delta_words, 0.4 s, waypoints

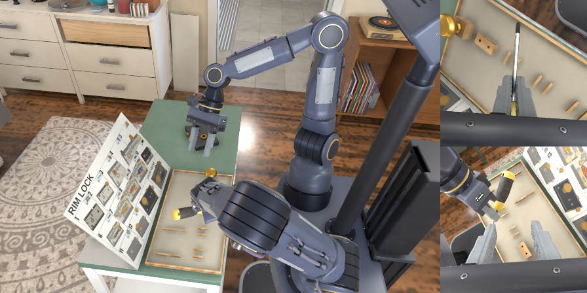R -46 673 684, -23 83 -51, -84 10 54, 44. L -18 838 592, -1 89 45, 30 43 -85, 5. Base. Camera 948, 2 69 72, 100 -3 0

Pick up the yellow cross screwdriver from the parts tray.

R right 0 L left 32 up 12 near 7 cw 44 tipleft 25 close 5 B500500500
